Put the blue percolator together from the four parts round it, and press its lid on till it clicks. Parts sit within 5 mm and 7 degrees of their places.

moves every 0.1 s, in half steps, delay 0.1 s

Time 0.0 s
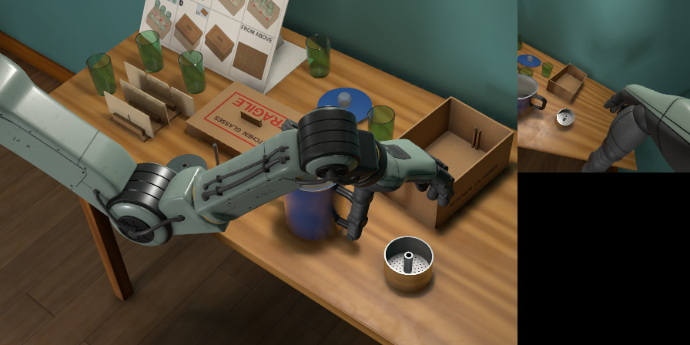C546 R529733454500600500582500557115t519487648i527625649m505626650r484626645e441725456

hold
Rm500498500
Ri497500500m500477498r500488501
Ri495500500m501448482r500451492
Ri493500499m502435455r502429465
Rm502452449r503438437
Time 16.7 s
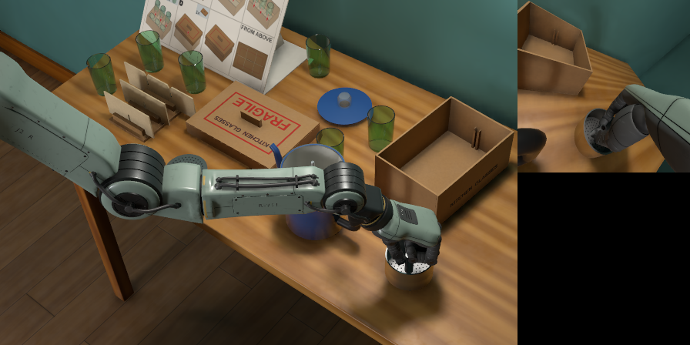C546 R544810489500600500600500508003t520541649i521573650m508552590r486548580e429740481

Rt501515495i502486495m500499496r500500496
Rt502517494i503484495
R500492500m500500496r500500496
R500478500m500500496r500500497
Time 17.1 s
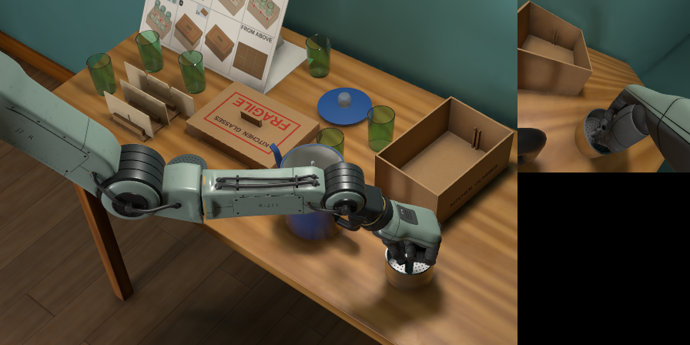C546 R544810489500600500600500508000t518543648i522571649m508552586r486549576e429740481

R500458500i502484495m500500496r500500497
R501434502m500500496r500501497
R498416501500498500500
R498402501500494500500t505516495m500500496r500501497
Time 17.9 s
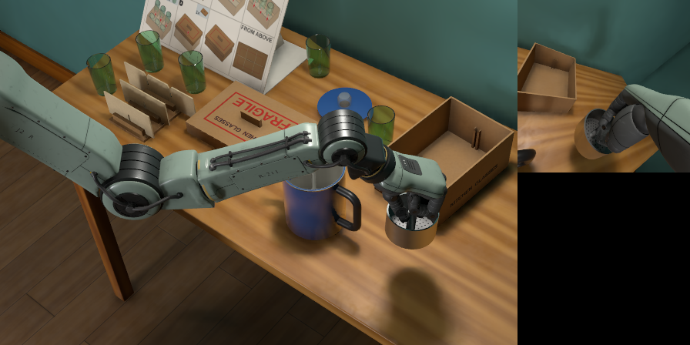C546 R543773490501600500599499516000t518543648i522571650m508553577r486550569e430739481

R463416534501488502500m500501499r500501499
R443438551501488502500
R429462562500488503500
R424482568500488503500
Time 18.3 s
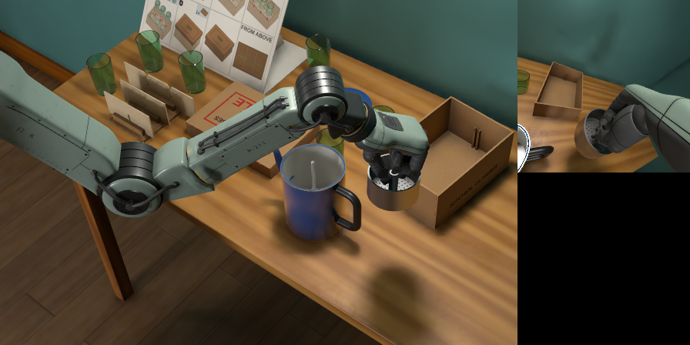C546 R534760498501600500597499523001t518543648i522571649m508554576r486551568e429740483

R420496571501488502500
R420500571501488502500
R422504570500488503500
R424506568500492503500
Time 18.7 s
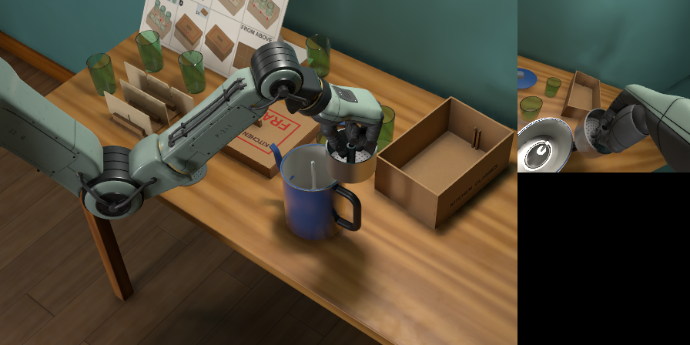C546 R516758513501600500595499532001t518543648i522571649m508554576r486551568e418747488

R432514560501494502500
R447522546
R467526529
R485528513
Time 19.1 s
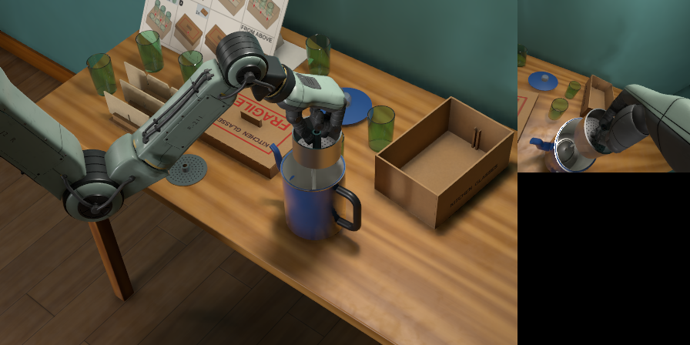C546 R503762525501600500594499535001t519543648i522571649m508554576r486551568e408752491

R497522502t506516495
R502510499501500502500
hold
hold
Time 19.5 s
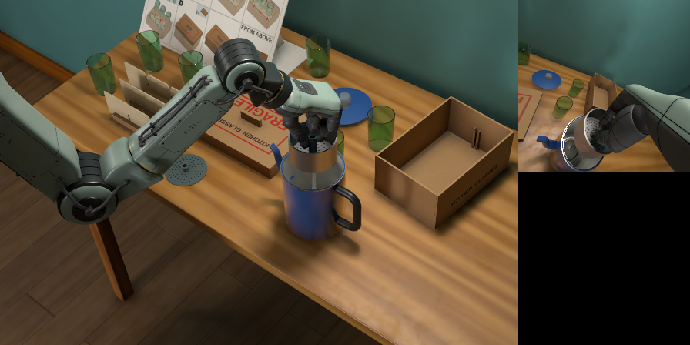C546 R502765526500600500594500535001t520542648i522571649m508554576r486551568e405753491

R496508498502500496500
R493516498502500493500
R493516498
R497510500500500497500
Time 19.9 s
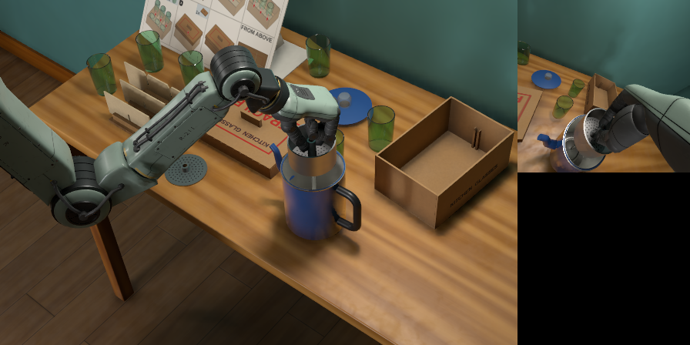C546 R501768525503600501594497535001t521542648i522571649m508554576r486551568e401754490

R500510500
R500510500
R500508500
R500508500
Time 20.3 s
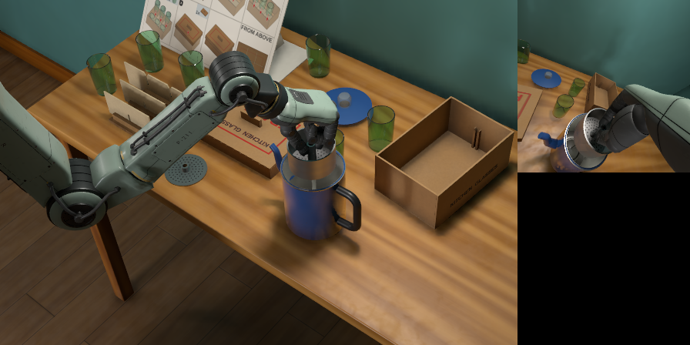C546 R501770525503600501594496535001t521542648i522571649m508554576r486551568e400755490

hold
hold
hold
R500516500
R500534500
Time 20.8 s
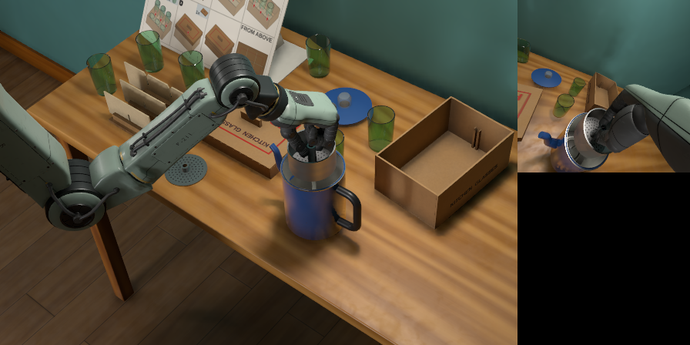C546 R501771525504600501594496535001t521542648i522571649m508554576r486551568e399755490

R500548500t503517494
R500556500
R500558500
R500552500
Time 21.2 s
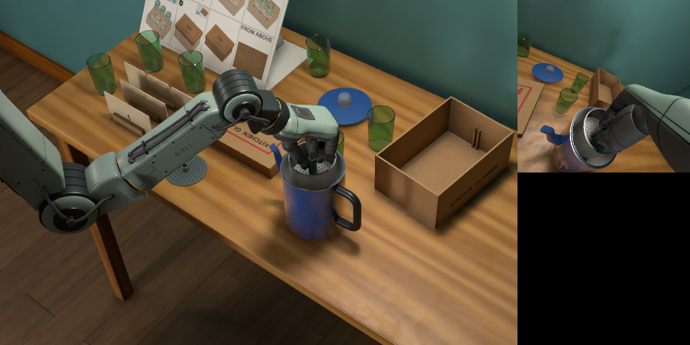C546 R501782525503600501594497535001t520543648i522571649m508554576r486551568e395756488

R497540500
R497526500
R500512500
hold
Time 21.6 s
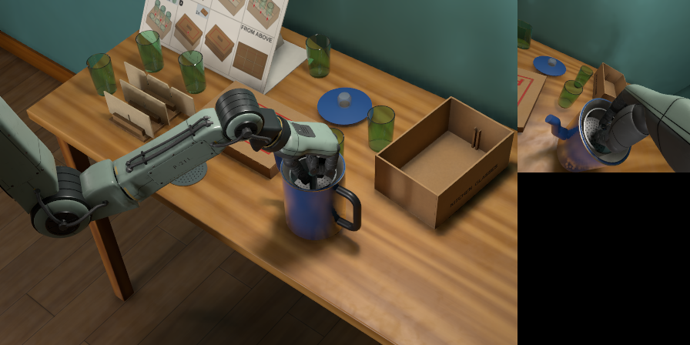C546 R501790525503600501594497535001t520543648i522571649m508554576r486551568e393757488

R500500500
hold
Rt502512496i501489496
R500500500t501504499i501496499
Rt500499500i501500500
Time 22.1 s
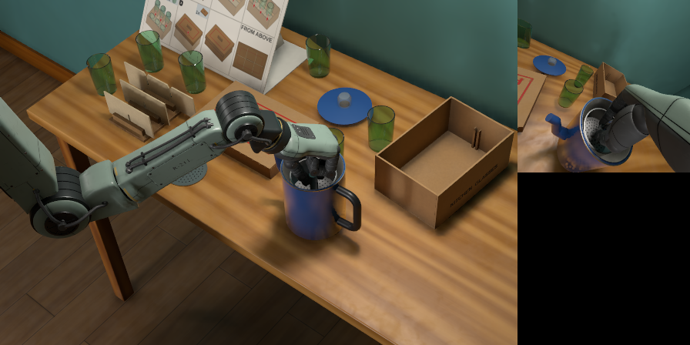C546 R501790525504600501594496535001t520542648i521571649m508554576r486551568e393757488

Ri500501500
R500496500t501499500
R500486500i499501500
R500472500t500497500i499503500
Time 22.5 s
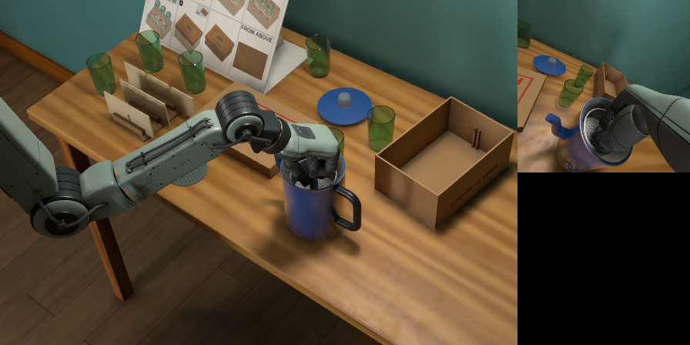C546 R501790525503600501594496535004t520540648i521573650m508554576r486551568e393757488

R498450501t500491500i499507500m500499503r500499503
R494434505500498500500i499507500m500497505r500498507
R479420513498492501500t500494500m500498509r500497508
R459418522498484501500m500501506r500498508
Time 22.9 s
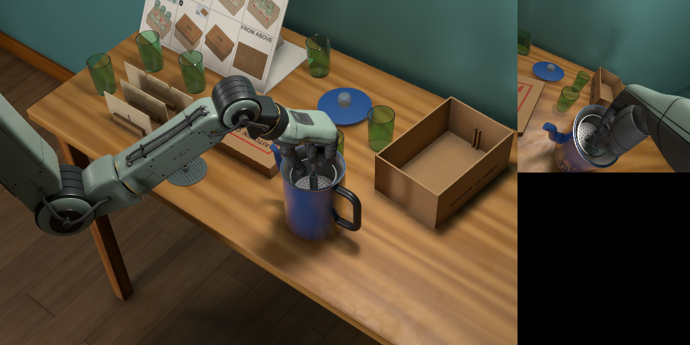C546 R500778526504600501593496536014t520533648i520580650m508552580r486550572e396756489

R437434536500482503500m500500504
R420458546500482503500m500500503r500500503
R411480551500480503500m499499504
R406494554500480503500r500500501
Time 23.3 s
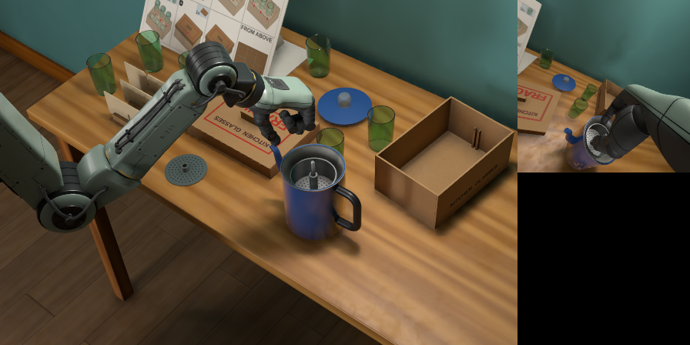C546 R486765534504600501588496548016t520532648i520581650m509552586r486548579e391757490

R406500554500480503500
R405502553500480503500m500501502
R406502554500482503500
R404504555500482503500
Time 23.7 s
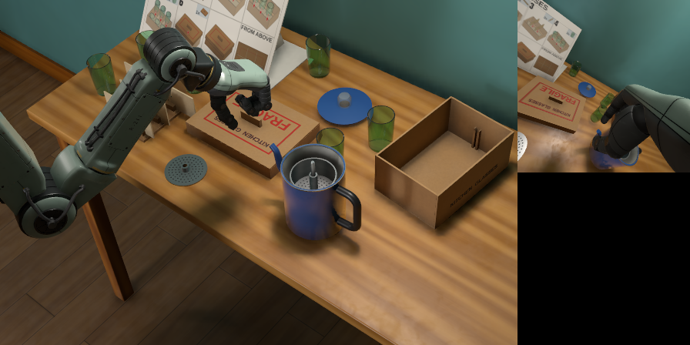C546 R468765545503600501581497559016t520532648i520581650m508551588r486548579e383759489

R404506555500480503500
R407510553500480503500
R414530548501482504500
R423552544501482504500
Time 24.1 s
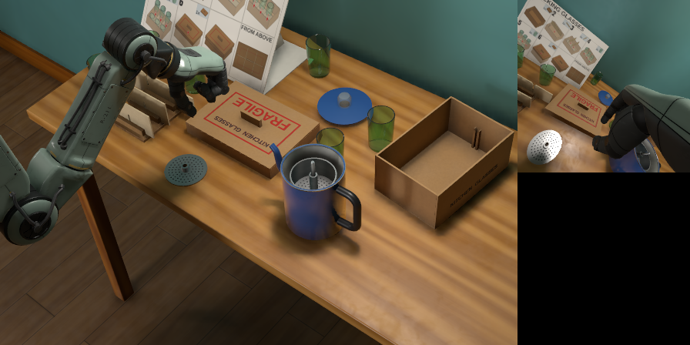C546 R445766558502600500570499571016t520532648i520581650m508552590r486548579e373760486

R444576531500480503500
R465596520501482502500
R484604509501488502500
R494604502501492502500
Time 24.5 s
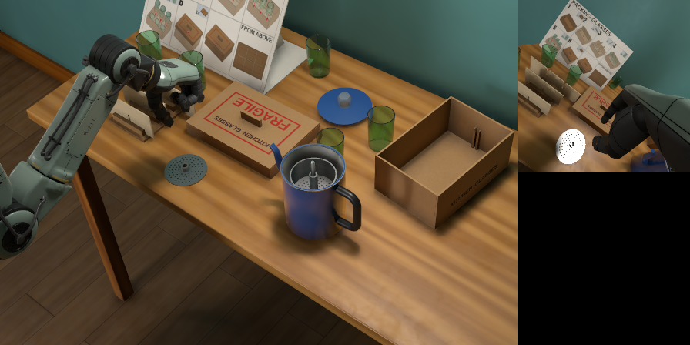C546 R434784564501600499560500580016t520532648i520581650m508552590r486548579e365760478

R499590498
R500574500
R500554500
R499534498
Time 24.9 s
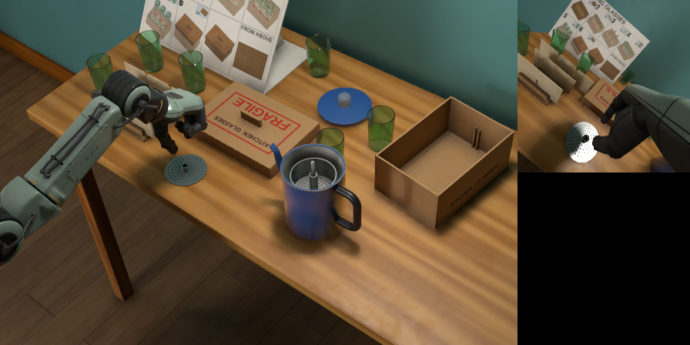C546 R434802564500600500558500581016t520532648i520581650m508552590r486548579e362760475

R500516497
R502506499
hold
hold
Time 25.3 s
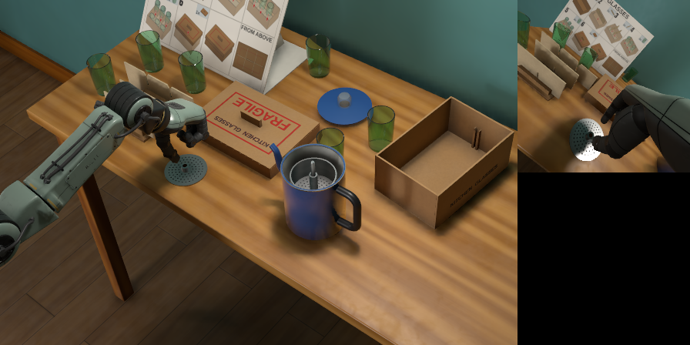C546 R434805564500600500558500581016t520532648i520581650m508552590r486548579e361760475

R498514501
R498530501
R498540501
R500542500
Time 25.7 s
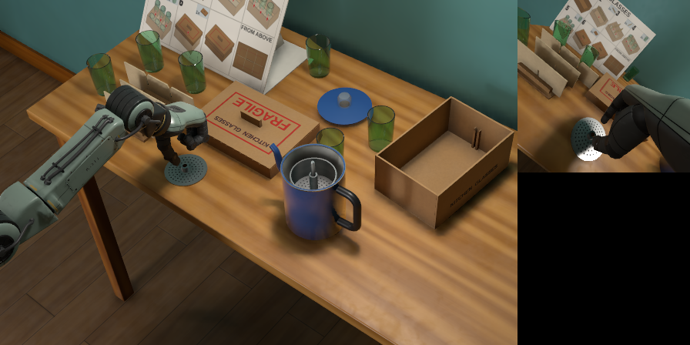C546 R434808564500600500558500581016t520532648i520581650m508552590r486548579e361760474

R500536500
R500524500
R500512500
R500504500
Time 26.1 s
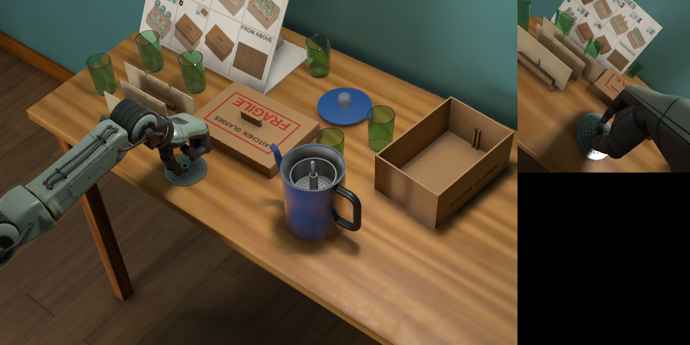C546 R434816564500600500558500581016t520532648i520581650m508552590r486548579e361760474

hold
hold
Rt499503500i500497500
R498500501t499504500i500496500
Rt500504500
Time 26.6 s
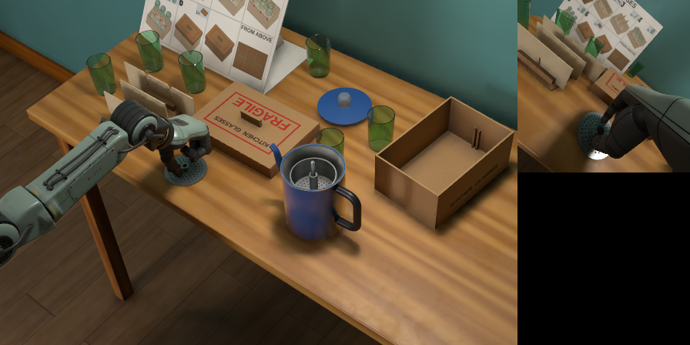C546 R433816564500600500558500581013t519534648i520579650m508552590r486548579e361760474

Rt500504500i500496500
Rt500503500i500496500
Rt500503500i500496500
Rt500504500i501495500
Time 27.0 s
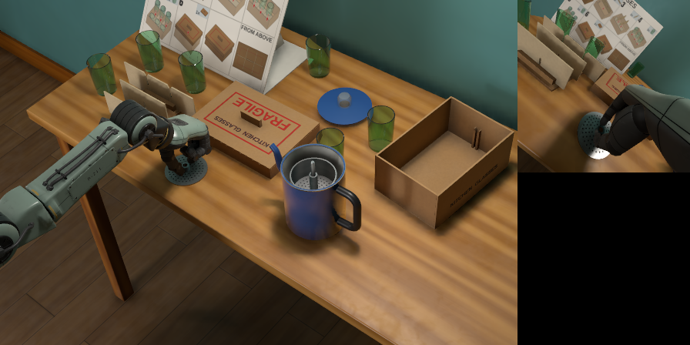C546 R433816564500600500558500581008t519537648i521575650m508552590r486548579e361760474

Ri501495500
Rt500499500i501495500
Rt501505498i501495498m500500499
Rt501511496i501490496m500500496r500500497
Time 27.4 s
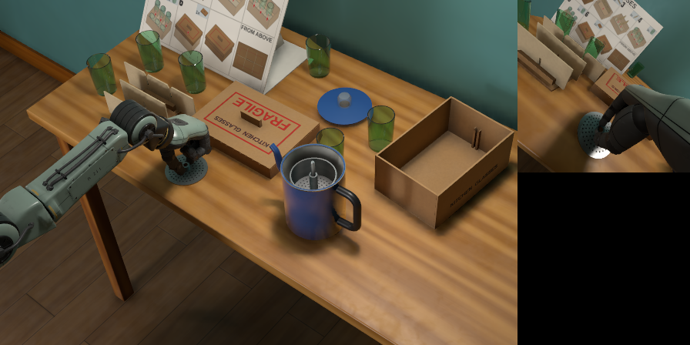C546 R433816564500600500558500581006t519537649i522572651m508552590r486548579e361760474

Rt502518495i502486495r500500496
R500492500m500500496
R502478499t502515496m500500496r500500497
R502460499i502486495m500500496r500500497
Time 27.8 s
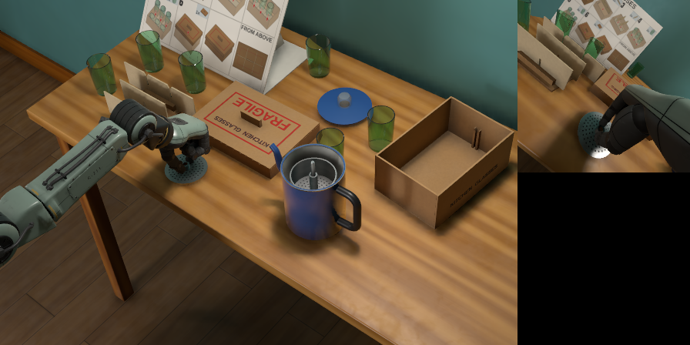C546 R433814564500600500558500581002t519541648i521571650m508552585r486548575e361760474

R500438500m500500496r500500497
R500420500m500500496r500501497
R500410500m500500496r500501497
R501404502
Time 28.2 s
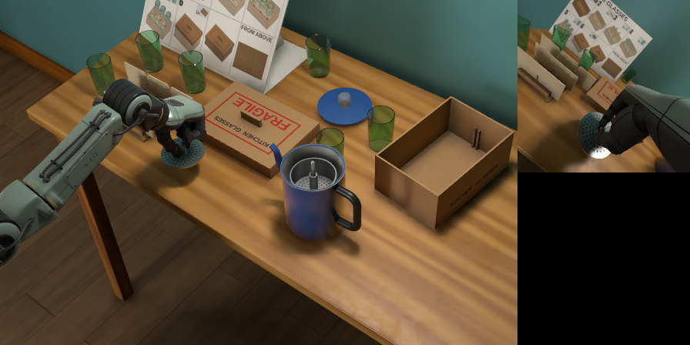C546 R433798564500600500558499581002t518540648i521571650m508553580r486549571e362760475

R501402502m500500497r500501497
R500408500
R501412502t504514495m500501498r500501498
R501422502
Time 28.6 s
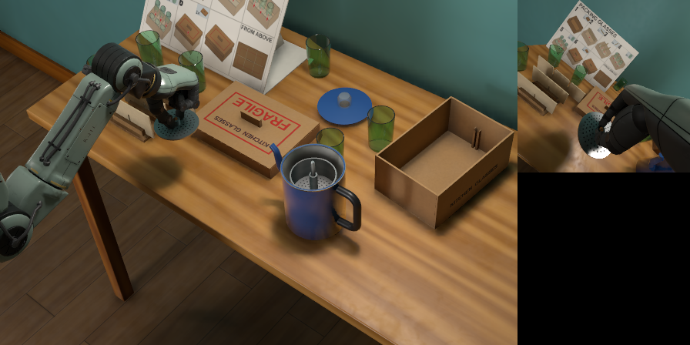C546 R433778564501600500558499581003t518540648i521571650m508553577r486550569e367760481

R501434502m500501499r500502499
R500450500
R500466500
R500480500
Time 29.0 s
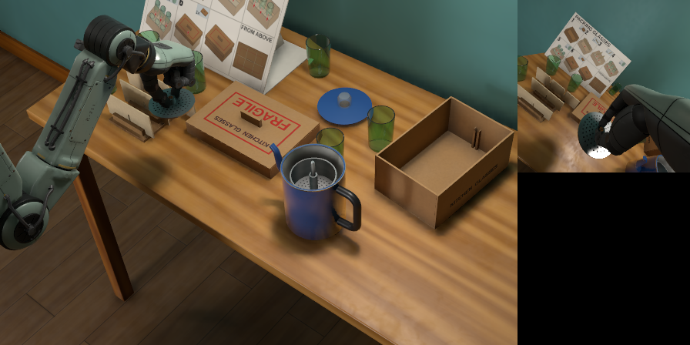C546 R433766564500600500558500581003t519540648i521571650m508554576r486552568e372760486

hold
hold
hold
B501500497
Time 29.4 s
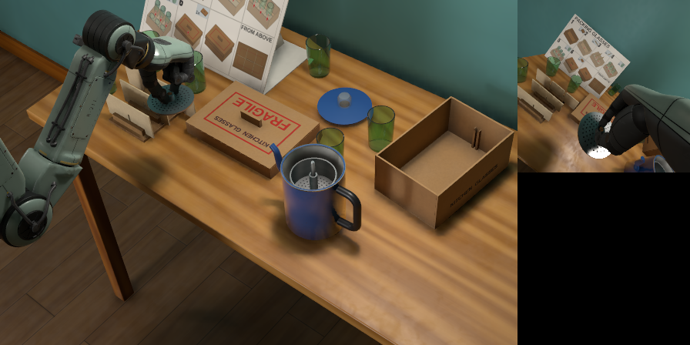C546 R433765564500600500558500581003t519540648i521571650m508554576r486552567e373760487

B505500489
B510500478
R504500499 B515500467
B519499457
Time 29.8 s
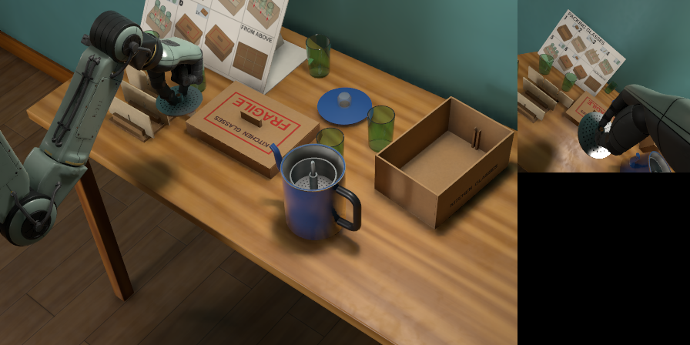C546 R442765561500600500563500578003t519540648i521571650m508554576r486552567e377760488

Rt505515496 B523499449
B526499444
R502500499 B527499441
B527498438
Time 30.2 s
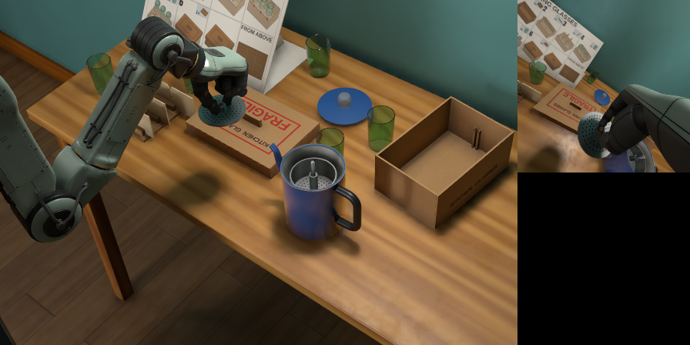C546 R463765552500600500574500568003t520540648i521571650m508554576r486552567e386760489

B527498440
B526499445
B523499451
B520499455
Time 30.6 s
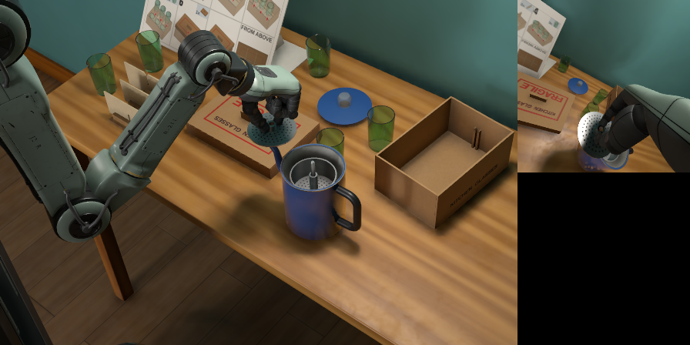C546 R488765534500600500586500552003t520540648i521571650m508554576r486552567e402760487

B516499465
B511499476
R498498501 B505500488
R497498502
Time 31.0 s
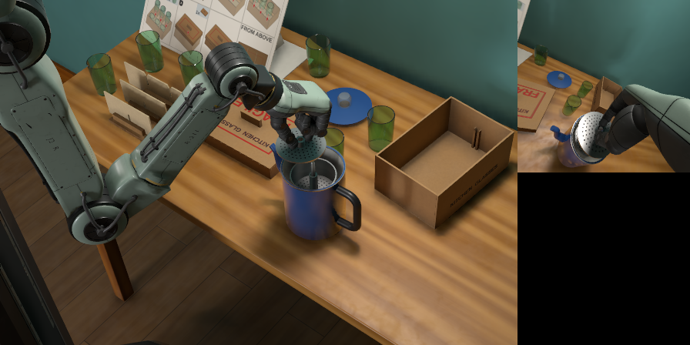C546 R498765526500600500589500545003t520540648i521571650m508554576r486552567e408760486

hold
hold
hold
hold
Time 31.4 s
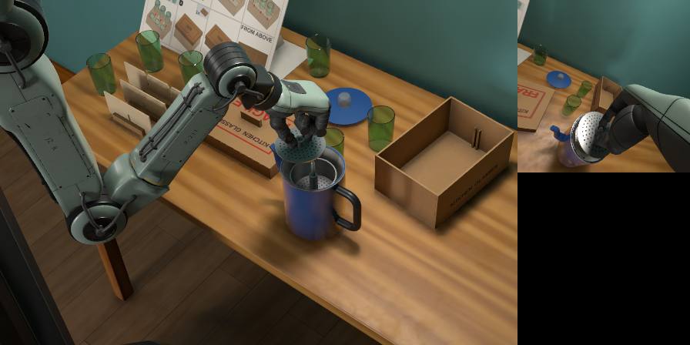C546 R497765526500600500589500545003t520540648i521571650m508554576r486552567e408760486

R512502499
R522506499500502500500
R526520498500504500500
R523532498500504500500
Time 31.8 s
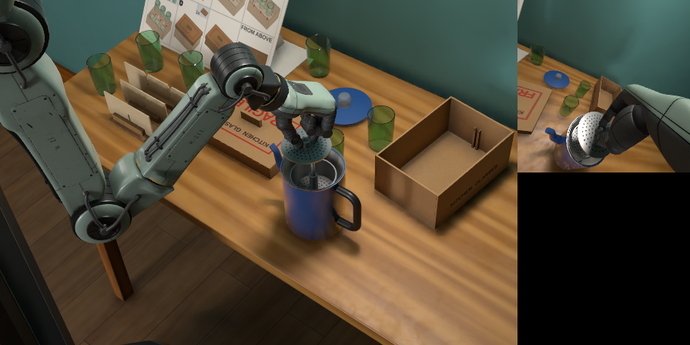C546 R501767526500600500590500544003t520540648i521571650m508554576r486552567e410760486

R513532498
R502524499
R497512500
hold
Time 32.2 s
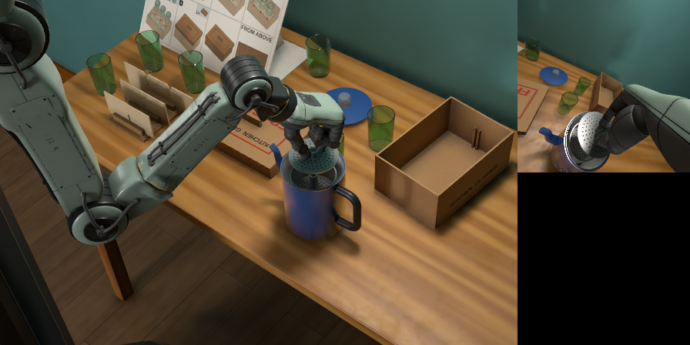C546 R502772526500600500590500543003t520540648i521571650m508554576r486552567e408760486

hold
R499506498
R495512496
R495512496
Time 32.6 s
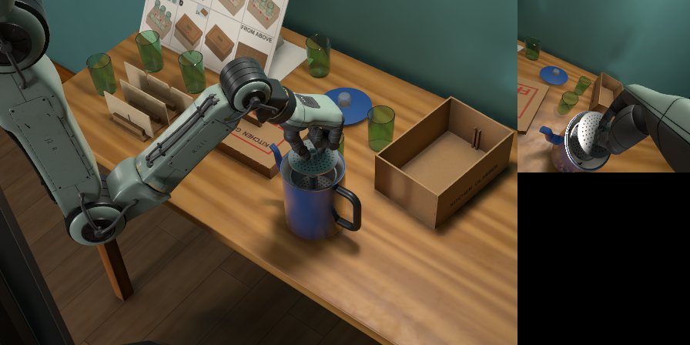C546 R502774525500600500590500543003t520540648i521571650m508554576r486552567e406760485

R499510498
R500510500
R500510500
R500508500
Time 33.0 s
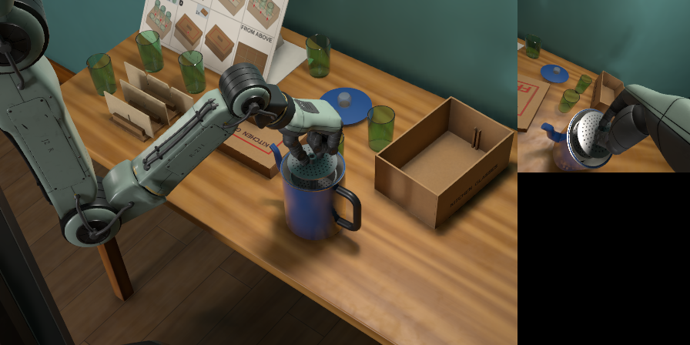C546 R502776525500600500590500543003t520540648i521571650m508554576r486552568e405760485

R500508500
hold
hold
hold
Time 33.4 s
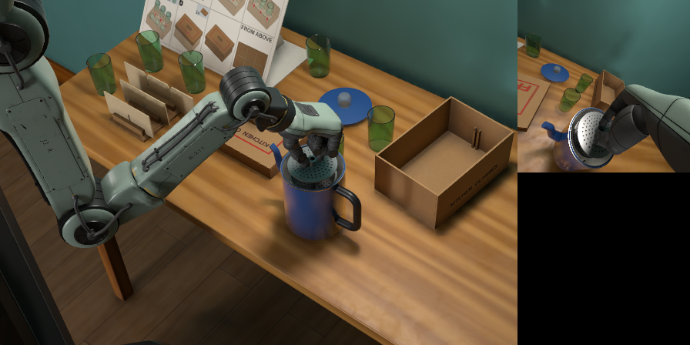C546 R502777525500600500590500543003t520540648i521571650m508554576r486552567e404760485

R500508500t502515495
R500518500
R500526500
R500526500
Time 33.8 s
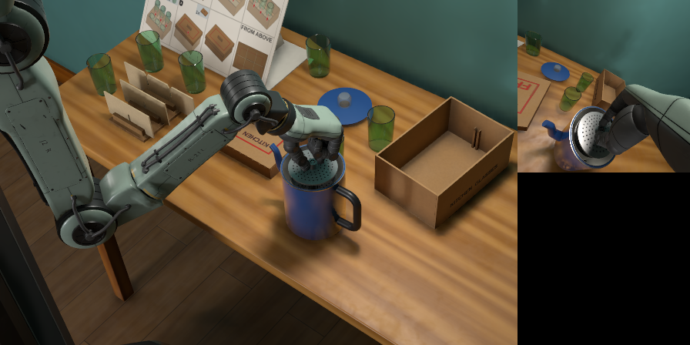C546 R502781525500600500590500543003t519540648i521571650m508554576r486552567e403760484

R500522500
R500516500
hold
hold
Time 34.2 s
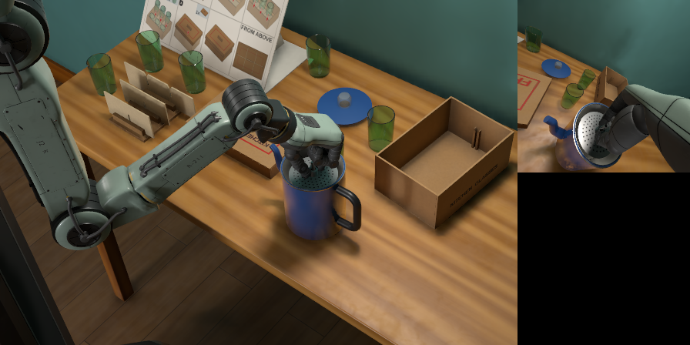C546 R502784525500600500590500543003t519540648i521571650m508554576r486552567e401760484

hold
Rt504514496
R500500500t502507498i501493498
R500502500t499500500i500499500
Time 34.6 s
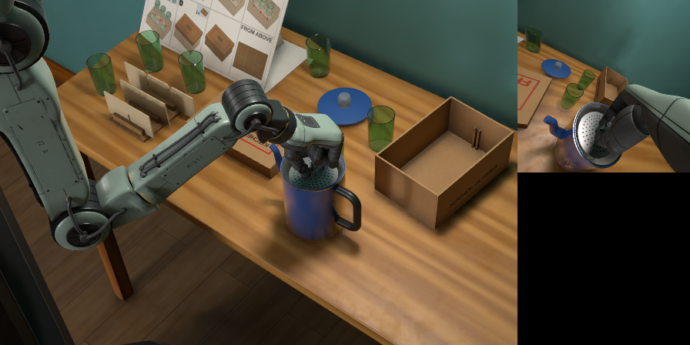C546 R502784525500600500590500543003t519540648i521571650m508554576r486552567e401760484

Rt500499500i500501500
R500498500
R500492500t501500500i500501500
R500482500t501500500i500501500
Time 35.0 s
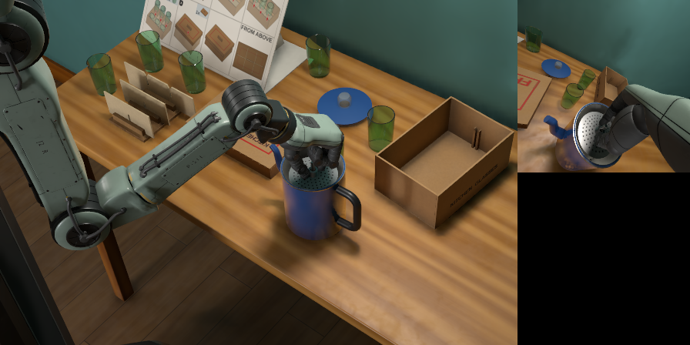C546 R502784525500600500590500543006t519538648i521573650m508554576r486552568e401760484

R501464504t500495500i499505500m500500501r500500501
R502446509t500490500i498511500m500500502r500498505
R506438525500498500500t500487500i498513500m500499508r500499506
R512436551500494500500t501490500i499511500m500499505r500499506
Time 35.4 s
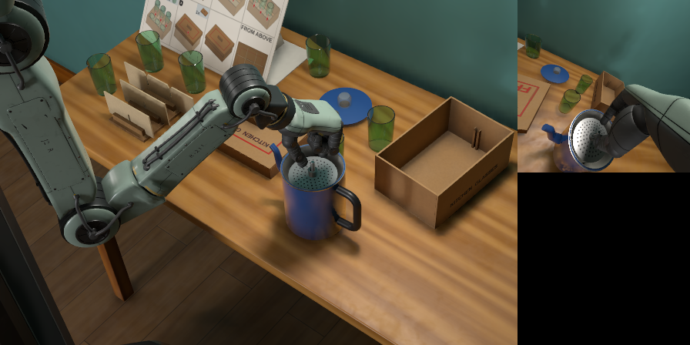C546 R502773528501600500590499543019t519530648i520583650m508553579r486550572e407760486

R520446575498488501500m500499509r500499506
R524468589500488503500m500500506r500498505
R525486598501488502500m500500506r500498505
R525494601502488499500
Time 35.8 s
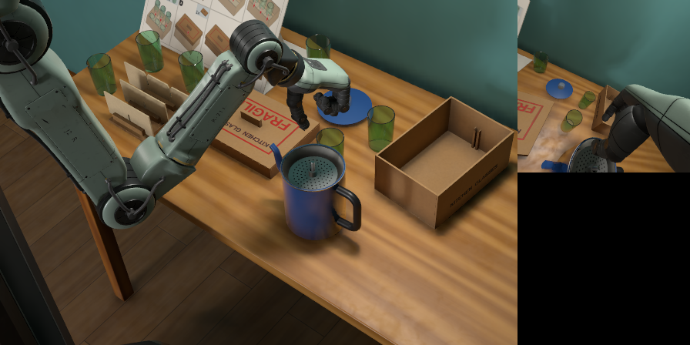C546 R506766544500600499587501550027t520524648i519589650m508552587r486549578e419758492

R523498599502488499500m500500502
R525500598502488499500
R526500600502488499500
R526500600502488499500
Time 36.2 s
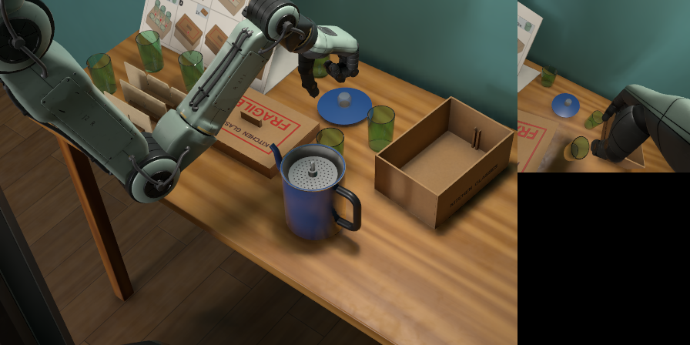C546 R513765569500600499581501559028t520524648i520589650m508552589r486548580e431753506

R526502600502488499500
R526504600503488500500
R525512598503488500500
R524528594503488498500
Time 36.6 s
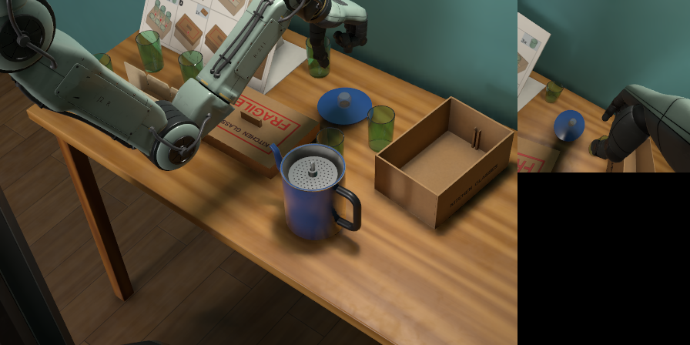C546 R518766591499600499575502566028t520524648i520589650m508552589r486548580e440745518

R520552577503488498500
R514578557502488499500
R511592532502490499500
R504596512
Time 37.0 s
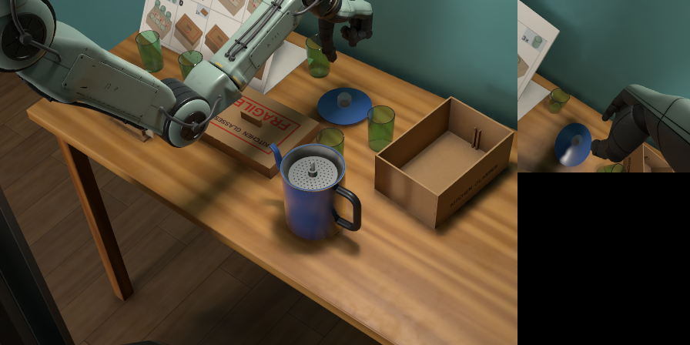C546 R521779604499600498570502572028t520524648i520589650m508552589r486548580e443742523

R501590502503498498500
R500578497
R499560496
R499542496
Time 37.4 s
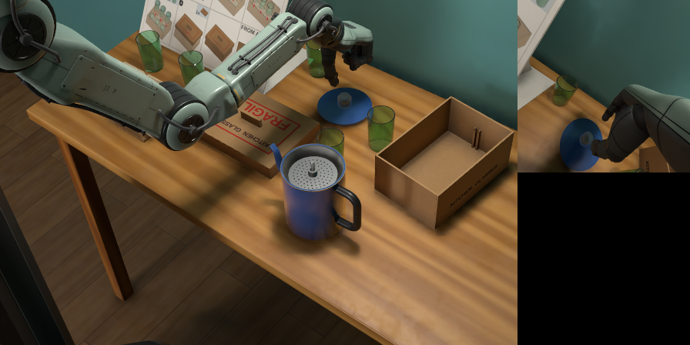C546 R522798605500600499568501573028t520524648i520589650m508552589r486548580e442743522

R500524497
R502510499
hold
hold
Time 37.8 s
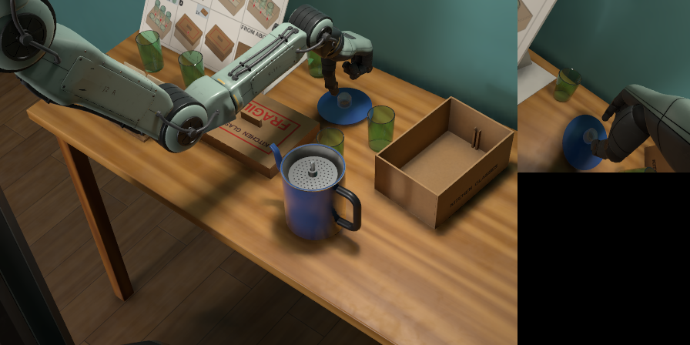C546 R522801605500600500568500573028t520524648i520589650m508552589r486548580e441743521

R502516499
R503534500
R503546500
R503548500
